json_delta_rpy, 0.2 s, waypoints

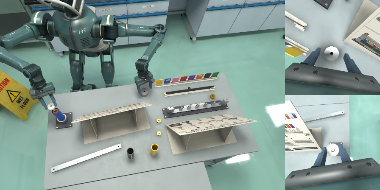R 568 -54 227, 46 21 -87, 43 -90 0, 38. L 346 459 71, 24 13 -96, 50 -87 1, 76. Base. Camera 996 430 1170, -48 1 -88, -3 100 3

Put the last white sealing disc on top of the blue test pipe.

{"right": {"position": {"x": 0.0, "y": -0.2, "z": -4.8}, "grip": 0.00}, "base": {"forward": 0.0, "left": 0.2, "turn_left": 0.0}}
